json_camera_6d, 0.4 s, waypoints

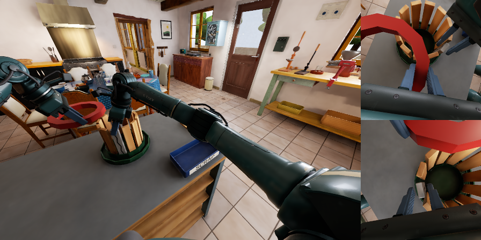R -272 40 500, -40 81 44, -22 -54 81, 30. L -377 -1 461, 32 59 74, 68 41 -61, 26. Base. Camera 491, 0 -83 -56
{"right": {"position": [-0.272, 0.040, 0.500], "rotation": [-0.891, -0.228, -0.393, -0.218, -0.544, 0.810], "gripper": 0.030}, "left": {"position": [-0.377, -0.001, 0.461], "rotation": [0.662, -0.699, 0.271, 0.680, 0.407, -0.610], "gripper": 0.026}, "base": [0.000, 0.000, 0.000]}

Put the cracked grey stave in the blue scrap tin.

{"right": {"position": [-0.273, 0.044, 0.503], "rotation": [-0.891, -0.229, -0.392, -0.217, -0.545, 0.810], "gripper": 0.030}, "left": {"position": [-0.377, -0.002, 0.460], "rotation": [0.664, -0.698, 0.267, 0.680, 0.416, -0.604], "gripper": 0.000}, "base": [0.000, 0.000, 0.000]}
